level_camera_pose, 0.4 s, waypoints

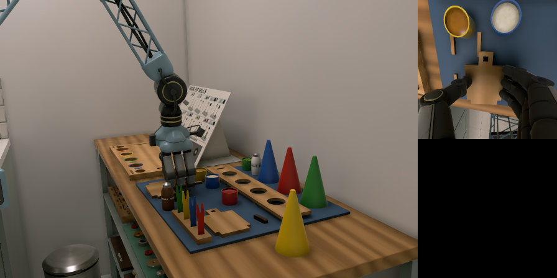R -118 368 1091, -4 99 12, 42 13 -90, 62, tips 0 -46 176, 30 39 178, 0 40 178, -30 40 178. Base. Camera 411, -1 22 98, 100 4 0
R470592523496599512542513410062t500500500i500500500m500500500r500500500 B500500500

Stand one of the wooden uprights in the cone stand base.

R470591523496599513542514410047t500525495i500487498m500488498r500489498
